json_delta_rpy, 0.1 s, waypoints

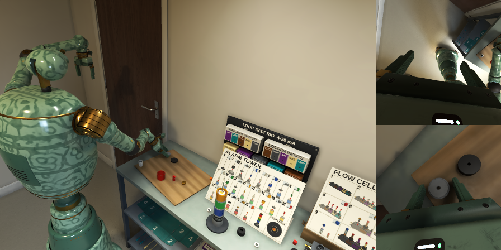R 596 -274 28, 38 -55 -75, -82 -57 0, 64. L 518 287 507, 0 0 -100, 0 -100 0, 110. Base. Camera -561 -900 943, 82 34 -46, 40 -91 4

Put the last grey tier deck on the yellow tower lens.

{"right": {"position": {"x": -0.1, "y": 0.2, "z": 0.4}, "grip": 0.42}, "left": {"position": {"x": -0.8, "y": -0.2, "z": -0.2}, "rotation": {"roll": -0.1, "pitch": 0.2, "yaw": 0.0}}, "base": {"forward": -0.2, "left": -0.1, "turn_left": 0.0}}
